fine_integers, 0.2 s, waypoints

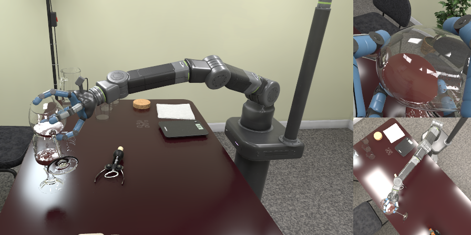R 863 326 287, 81 52 -27, 39 -82 -42, 98, tips 0 -48 146, 63 -4 147, -1 66 147, -50 -2 146. Camera 700 1196 695, -22 -88 -41, -98 21 7
86256,32553,28740,-21168,-1266,-13982,9791,0,-4801,14605,6328,-376,14651,-144,6591,14694,-4968,-192,14619

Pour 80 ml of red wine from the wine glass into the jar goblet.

85542,33764,27577,-22377,-3016,-15216,8295,0,-2646,14097,1758,22,13750,30,2313,14020,-877,44,13321
